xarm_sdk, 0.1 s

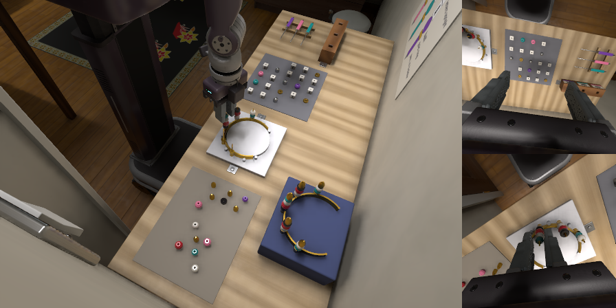R 309 -147 859, 0 -1 -100, 34 94 -1, 21. L 345 137 1062, 0 0 -100, 0 100 0, 94. Base. Camera 518 -566 1398, -22 49 -84, 90 44 3
right.set_servo_cartesian([308.6, -147.3, 859.4, -179.6, 0.0, 160.0])
right.set_gripper_position(193)
left.set_servo_cartesian([344.9, 136.8, 1061.6, -179.7, -0.2, 180.0])
left.set_gripper_position(850)
base.move(0.0, 0.0, 0.0)

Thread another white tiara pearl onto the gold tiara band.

right.set_servo_cartesian([309.6, -147.3, 868.7, -179.6, 0.0, 160.0])
right.set_gripper_position(256)
left.set_servo_cartesian([345.3, 136.7, 1061.5, -179.8, -0.2, 180.0])
base.move(0.0, -0.2, 0.0)
